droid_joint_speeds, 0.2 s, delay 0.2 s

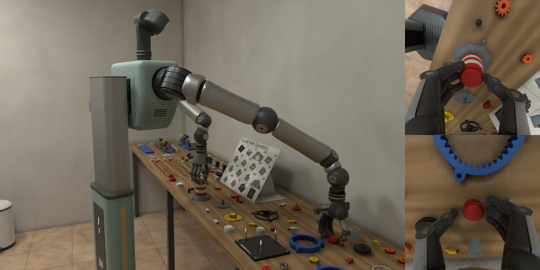R joints 64 43 -125 22 -44 36 16, 504 -643 20, -1 0 -100, 26 97 0, 54, tips 0 -37 145, 23 35 146, 0 35 146, -23 35 147. L joints 80 20 -115 106 -65 -17 5, 399 71 97, -1 0 -100, 98 19 -1, 42, tips 0 28 145, 23 -23 145, 0 -31 147, -23 -23 145. Torso joints 844. Base. Camera -599 -1323 602, 58 80 -15, 81 -59 -1

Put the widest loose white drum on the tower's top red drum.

[0.00, 0.00, 0.00, 0.00, 0.00, 0.00, 0.00, 0.72, 0.000, 0.001, 0.000, 0.000, -0.003, 0.000, 0.000, -0.003, 0.000, 0.000, -0.009, 0.000, 0.00, 0.00, 0.00, 0.00, 0.00, 0.00, 0.00, 0.64, 0.000, 0.005, 0.000, 0.000, -0.006, -0.002, 0.000, 0.000, 0.000, 0.000, -0.005, 0.000, 0.000, 0.000, 0.000, 0.00]
